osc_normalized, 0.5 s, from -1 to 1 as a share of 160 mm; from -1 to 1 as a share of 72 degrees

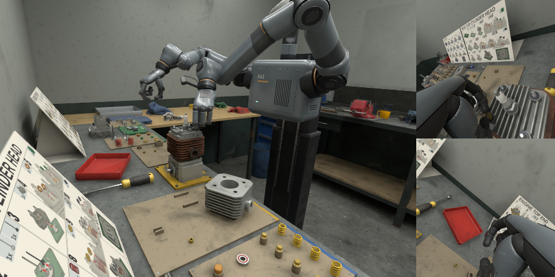R 528 -327 237, 0 0 -100, 100 -10 0, 9, tips 17 28 107, 26 64 109, 6 43 74, -13 40 67. L 516 -6 179, 0 -1 -100, -67 -74 1, 0, tips 16 -34 107, 25 -54 108, 6 -44 67, -13 -40 59. Base. Camera 977 583 379, -62 -73 -29, -77 64 4

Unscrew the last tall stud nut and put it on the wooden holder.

[0.000, 0.000, 0.000, 0.000, 0.000, 0.000, 0.81, 0.000, 0.000, 0.000, 0.000, 0.000, 0.000, 0.000, 0.000, 0.000, 0.000, 0.000, 0.000, -0.016, -0.020, 0.003, 0.005, 0.002, 0.535, 0.99, 0.000, -0.025, -0.011, -0.006, 0.021, -0.013, 0.000, -0.007, -0.017, -0.001, -0.013, -0.011, 0.000, 0.000, 0.000]
